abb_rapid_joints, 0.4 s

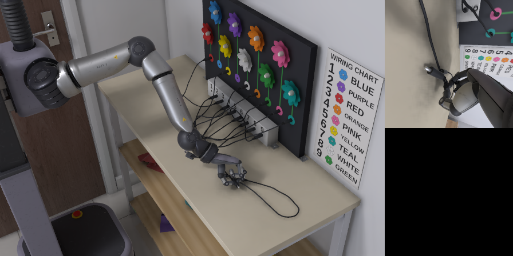R joints 109 11 -46 94 -16 31 6, 454 -559 19, -7 -63 -77, 98 -17 5, 1, tips 15 29 89, 16 50 91, 5 36 56, -8 33 51. Torso joints 725. Base. Camera -100 -1376 1013, 36 70 -62, 87 -50 -6
MoveAbsJ [108.6,11.0,-45.5,94.2,-16.1,31.0,5.8], vmax, fine, tool0;
g_MoveTo 1.2;
Set_thumb [15.2,29.5,89.0];
Set_index [16.3,50.2,90.6];
Set_middle [5.2,36.4,56.3];
Set_ring [-8.4,33.4,50.5];
Set_torso [724.7];
Set_base [0.0,0.0,0.0];

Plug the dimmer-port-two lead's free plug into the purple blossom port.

MoveAbsJ [131.0,9.1,-47.0,103.0,-35.3,25.1,6.0], vmax, fine, tool0;
g_MoveTo 0.0;
Set_thumb [15.9,36.6,85.7];
Set_index [17.0,40.1,85.8];
Set_middle [5.2,36.4,54.2];
Set_ring [-8.4,34.4,48.5];
